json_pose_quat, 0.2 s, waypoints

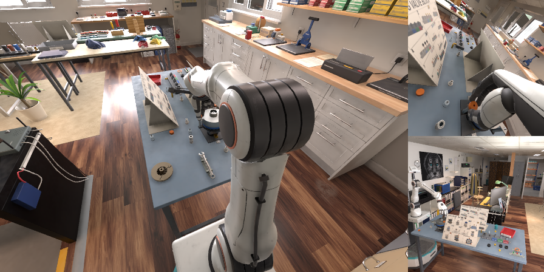R 660 -110 168, 0 0 -100, 86 -52 0, 17, tips 20 45 176, 34 84 177, 9 83 178, -15 61 79, -31 60 72. Base. Head -22 45. Camera 17 125 689, 66 -27 -71, -37 -93 0
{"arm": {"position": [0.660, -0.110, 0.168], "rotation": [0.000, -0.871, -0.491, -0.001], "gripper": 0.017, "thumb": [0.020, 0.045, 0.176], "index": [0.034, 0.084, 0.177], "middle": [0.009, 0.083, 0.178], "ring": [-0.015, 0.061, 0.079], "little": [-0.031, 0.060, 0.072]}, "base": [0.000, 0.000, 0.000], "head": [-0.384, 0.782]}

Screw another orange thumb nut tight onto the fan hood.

{"arm": {"position": [0.662, -0.108, 0.169], "rotation": [-0.001, -0.870, -0.493, 0.000], "gripper": 0.003, "thumb": [0.020, 0.046, 0.176], "index": [0.034, 0.083, 0.177], "middle": [0.009, 0.082, 0.178], "ring": [-0.015, 0.061, 0.080]}}
